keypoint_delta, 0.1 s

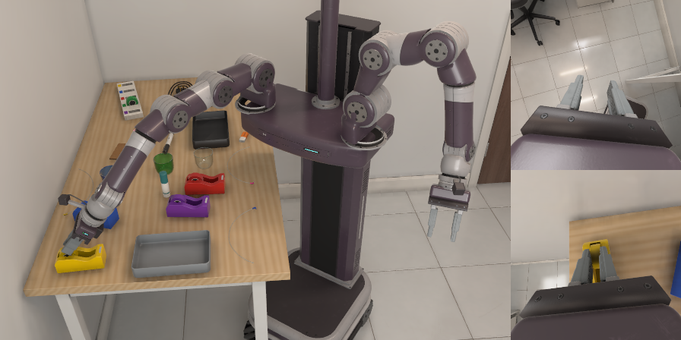R -571 1040 1087, -65 75 -10, -13 2 99, 18. L 443 956 1006, -18 86 -48, -93 1 37, 46. Base. Camera 1895, -2 59 81, 100 4 0

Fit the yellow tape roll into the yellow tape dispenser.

R500501500504499472496500528 L500500500
